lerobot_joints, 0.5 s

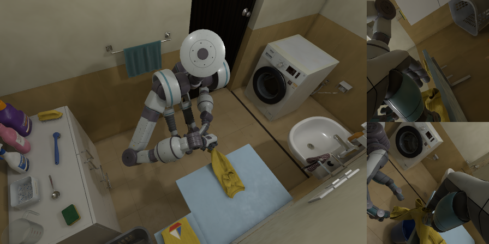R joints 61 43 -31 139 80 -77 -36, 478 -41 920, 25 20 -95, -19 97 15, 0, tips 22 55 152, 24 76 155, 9 56 78. L joints -9 17 -25 140 36 -12 -127, 411 3 800, 100 0 -6, 0 100 -2, 71, tips 21 -12 153, 30 -104 155, 6 -103 155. Torso joints 384. Base. Camera 864 -553 2055, -48 32 -82, 48 88 6
{"right_j1.pos": 60.8, "right_j2.pos": 43.3, "right_j3.pos": -31.4, "right_j4.pos": 139.2, "right_j5.pos": 79.6, "right_j6.pos": -76.9, "right_j7.pos": -36.4, "right_grip.pos": 0, "right_thumb_x.pos": 21.6, "right_thumb_y.pos": 54.9, "right_thumb_z.pos": 152.3, "right_index_x.pos": 23.7, "right_index_y.pos": 75.7, "right_index_z.pos": 154.7, "right_middle_x.pos": 8.7, "right_middle_y.pos": 56.1, "right_middle_z.pos": 78.5, "left_j1.pos": -9.4, "left_j2.pos": 17.4, "left_j3.pos": -25.1, "left_j4.pos": 140.5, "left_j5.pos": 36.2, "left_j6.pos": -12.1, "left_j7.pos": -126.8, "left_grip.pos": 60, "left_thumb_x.pos": 21.3, "left_thumb_y.pos": -12.2, "left_thumb_z.pos": 153.3, "left_index_x.pos": 29.8, "left_index_y.pos": -104.4, "left_index_z.pos": 154.8, "left_middle_x.pos": 5.9, "left_middle_y.pos": -103.1, "left_middle_z.pos": 154.6, "t1.pos": 383.9, "forward.pos": 0.0, "left.pos": 0.0, "turn_left.pos": 0.0}

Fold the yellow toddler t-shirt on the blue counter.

{"right_j1.pos": 60.8, "right_j2.pos": 43.3, "right_j3.pos": -31.4, "right_j4.pos": 139.2, "right_j5.pos": 79.6, "right_j6.pos": -76.9, "right_j7.pos": -36.4, "right_grip.pos": 0, "right_thumb_x.pos": 24.1, "right_thumb_y.pos": 78.2, "right_thumb_z.pos": 142.0, "right_index_x.pos": 28.3, "right_index_y.pos": 49.0, "right_index_z.pos": 144.3, "right_middle_x.pos": 8.7, "right_middle_y.pos": 56.1, "right_middle_z.pos": 78.4, "left_j1.pos": -4.6, "left_j2.pos": 15.2, "left_j3.pos": -23.4, "left_j4.pos": 139.2, "left_j5.pos": 35.9, "left_j6.pos": -16.5, "left_j7.pos": -124.2, "left_grip.pos": 51, "left_thumb_x.pos": 21.4, "left_thumb_y.pos": -17.7, "left_thumb_z.pos": 153.3, "left_index_x.pos": 29.8, "left_index_y.pos": -98.2, "left_index_z.pos": 154.8, "left_middle_x.pos": 5.9, "left_middle_y.pos": -98.1, "left_middle_z.pos": 154.6, "t1.pos": 383.9, "forward.pos": 0.0, "left.pos": 0.0, "turn_left.pos": 0.0}
